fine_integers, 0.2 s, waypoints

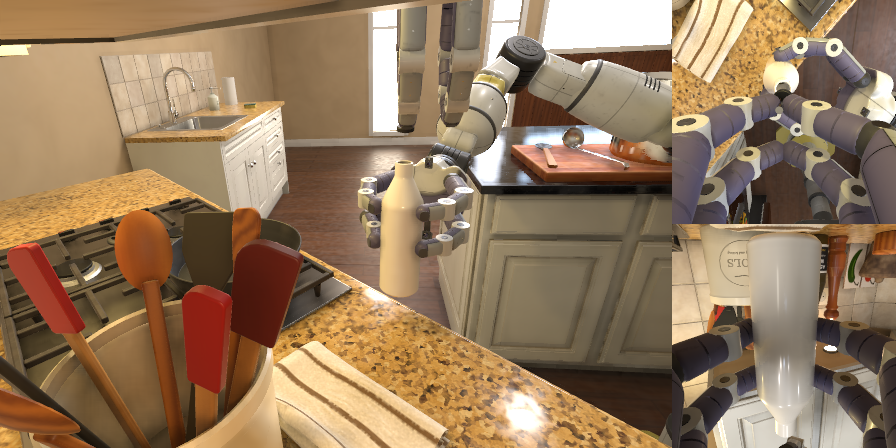R 825 235 175, 33 94 0, -94 33 0, 50, tips 30 -37 233, 29 39 233, -29 38 233, -29 -36 233. L 791 224 345, 0 0 -100, 0 -100 0, 0, tips 29 9 233, 29 -16 234, -29 -10 233, -29 9 233. Camera 847 767 427, 13 -90 -42, -99 -12 -4
82506,23517,17491,-9514,13516,9576,5009,2969,-3663,23311,2948,3907,23291,-2948,3789,23266,-2948,-3617,23258,79060,22396,34464,31371,-9,-4,0,2924,940,23274,2948,-1610,23398,-2948,-985,23307,-2948,863,23322

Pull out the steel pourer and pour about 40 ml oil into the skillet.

82484,23520,17612,-9589,13525,9563,3514,2959,141,21802,2948,-1534,20831,-2948,-1498,20963,-2948,1397,21051,78997,22399,36662,31414,-2,-3,0,2924,-1138,22178,2948,2092,21393,-2948,2403,21413,-2948,-2519,21434
